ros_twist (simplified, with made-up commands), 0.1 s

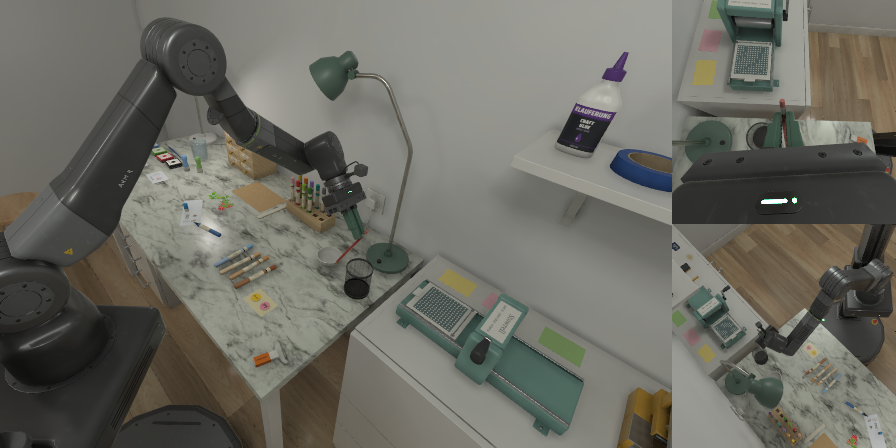R 355 -563 267, -47 -43 -77, -76 64 11, 6. Camera -288 -462 774, 80 -5 -60, -1 -100 7

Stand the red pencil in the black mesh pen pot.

twist: {linear: {x: 0.010, y: -0.038, z: 0.004}, angular: {x: -0.13, y: 0.00, z: -0.09}}
gripper: {position: 0.000}
